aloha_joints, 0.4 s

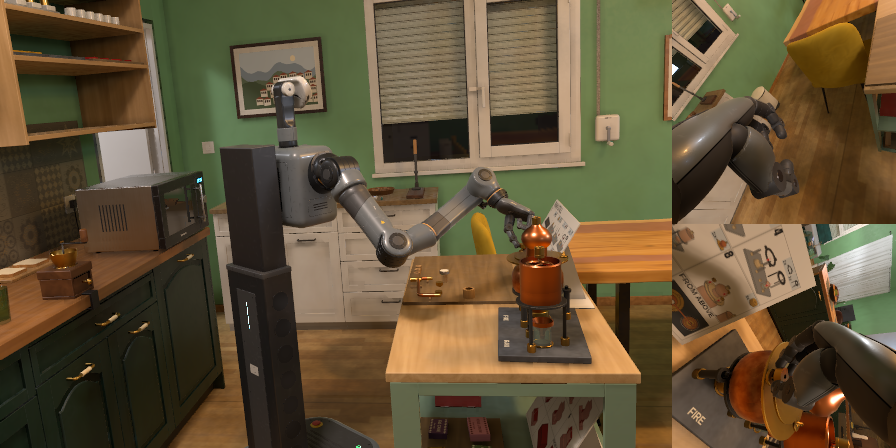R joints -4 41 21 107 -2 -98 20, 383 -645 1007, -39 -33 -86, 66 -75 -1, 17, tips 17 32 122, 25 65 124, 6 65 124, -13 41 58. L joints 10 37 10 126 39 -97 13, 522 351 1056, 0 0 -100, -100 9 0, 17, tips 17 -23 108, 26 -69 109, 6 -44 75, -13 -40 67. Torso joints 700. Base. Camera -1167 -1653 1464, 63 75 -20, 75 -65 -8
[0.179, 0.654, 0.170, 2.200, 0.686, -1.692, 0.231, 0.17, 0.017, -0.023, 0.108, 0.026, -0.069, 0.109, 0.006, -0.044, 0.075, -0.013, -0.040, 0.067, -0.067, 0.718, 0.365, 1.872, -0.032, -1.702, 0.355, 0.17, 0.017, 0.032, 0.122, 0.025, 0.065, 0.124, 0.006, 0.065, 0.124, -0.013, 0.041, 0.058, 0.700, 0.000, 0.000, 0.000]

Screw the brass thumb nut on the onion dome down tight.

[0.177, 0.654, 0.172, 2.202, 0.686, -1.693, 0.231, 0.18, 0.017, -0.023, 0.108, 0.026, -0.069, 0.109, 0.006, -0.044, 0.075, -0.013, -0.040, 0.066, 0.054, 0.728, 0.308, 1.725, -0.139, -1.846, 0.507, 0.02, 0.019, 0.049, 0.116, 0.024, 0.057, 0.122, 0.006, 0.057, 0.120, -0.013, 0.043, 0.056, 0.700, 0.000, 0.000, 0.000]
